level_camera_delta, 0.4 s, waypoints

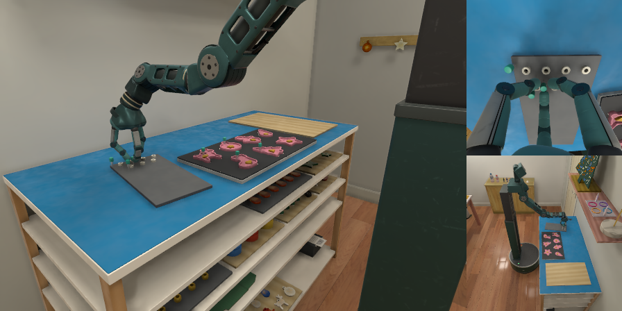R -307 296 808, 0 100 0, 99 0 16, 16, tips 0 -16 152, 14 8 153, -14 8 152. Base. Camera 1115, 0 34 94, 100 1 0

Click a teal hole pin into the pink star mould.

R500500500500500500488t500505500i495496500m504497500 B500500500
